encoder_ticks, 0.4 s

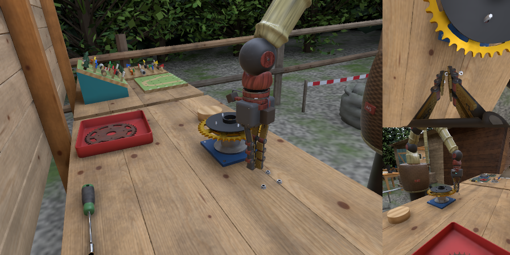R joints -25 41 36 66 0 36 -109, 633 285 54, 1 0 -100, -72 -70 -1, 7. Torso joints 391. Base. Camera 715 882 435, 12 -90 -41, -99 -10 -8
1760,2516,2452,2804,2045,2457,812,7,391,0,0,2048

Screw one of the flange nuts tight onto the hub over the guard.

1773,2420,2433,2855,2045,2525,760,6,391,0,0,2048
